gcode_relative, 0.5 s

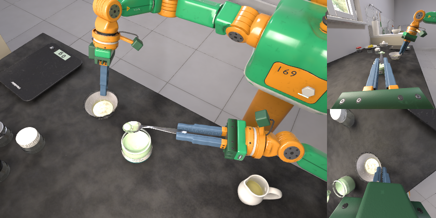R 361 -447 40, 37 6 -93, -79 -51 -35, 4. L 393 -170 113, 40 -92 -4, -92 -40 0, 13. Camera 651 -68 577, -50 -30 -81, -55 84 3

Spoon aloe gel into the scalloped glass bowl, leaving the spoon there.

T1 G91 G1 X0.0 Y0.0 Z0.0 A0.0 B0.0 C0.0 S4.8
T2 G91 G1 X-15.9 Y-64.3 Z-3.2 A-0.8 B-0.2 C-3.2 S0.4
